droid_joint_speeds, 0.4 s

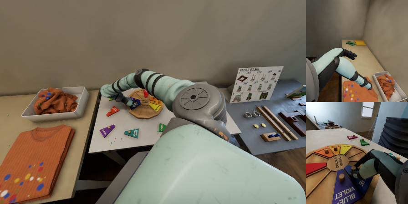R joints 65 38 -93 51 145 -138 -75, 407 -370 41, -14 -63 -77, -98 22 0, 3, tips 13 27 104, 13 49 105, 6 37 56. L joints 92 88 -44 124 -139 103 -83, 464 240 559, 59 -52 -61, -63 -77 5, 81, tips 13 10 103, 18 -89 104, 3 -89 105. Torso joints 329. Base. Head -54 50. Camera 63 -62 632, 34 -52 -78, -81 -58 4

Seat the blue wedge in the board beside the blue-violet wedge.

[0.00, -0.07, -0.04, -0.11, 0.03, -0.05, 0.02, 1.00, 0.000, 0.000, 0.000, 0.000, 0.000, 0.000, 0.000, 0.000, 0.000, 0.00, 0.00, 0.00, 0.00, 0.00, 0.00, 0.00, 0.00, 0.000, 0.000, 0.000, 0.000, 0.000, 0.000, 0.000, 0.000, 0.000, 0.000, 0.000, 0.000, 0.000, 0.00, 0.00]
